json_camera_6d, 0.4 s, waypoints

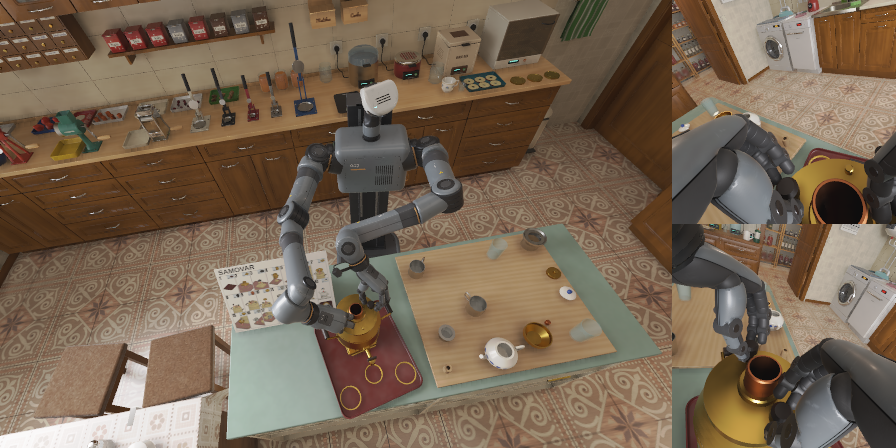R 15 295 977, 22 31 93, 92 26 -30, 24, tips 17 27 123, 25 68 125, 6 66 124, -13 42 58. L 113 257 997, -6 82 57, -92 -27 29, 26, tips 17 -26 123, 25 -69 125, 6 -68 124, -13 -40 65. Base. Camera 1238, -8 -60 -80
{"right": {"position": [0.015, 0.295, 0.977], "rotation": [0.335, -0.914, 0.229, 0.917, 0.260, -0.301], "gripper": 0.024, "thumb": [0.017, 0.027, 0.123], "index": [0.025, 0.068, 0.125], "middle": [0.006, 0.066, 0.124], "ring": [-0.013, 0.042, 0.058]}, "left": {"position": [0.113, 0.257, 0.997], "rotation": [-0.391, 0.501, -0.772, -0.918, -0.268, 0.291], "gripper": 0.026, "thumb": [0.017, -0.026, 0.123], "index": [0.025, -0.069, 0.125], "middle": [0.006, -0.068, 0.124], "ring": [-0.013, -0.040, 0.065]}, "base": [0.000, 0.000, 0.000]}

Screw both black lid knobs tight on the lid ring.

{"right": {"position": [0.014, 0.295, 0.978], "rotation": [0.337, -0.913, 0.231, 0.918, 0.263, -0.298], "gripper": 0.023, "thumb": [0.017, 0.027, 0.123], "index": [0.025, 0.068, 0.125], "middle": [0.006, 0.067, 0.124], "ring": [-0.014, 0.042, 0.059]}, "left": {"position": [0.113, 0.256, 0.997], "rotation": [-0.391, 0.504, -0.770, -0.919, -0.265, 0.292], "gripper": 0.026, "thumb": [0.017, -0.026, 0.123], "index": [0.025, -0.068, 0.125], "middle": [0.006, -0.067, 0.124], "ring": [-0.013, -0.040, 0.067]}, "base": [0.000, 0.000, 0.000]}
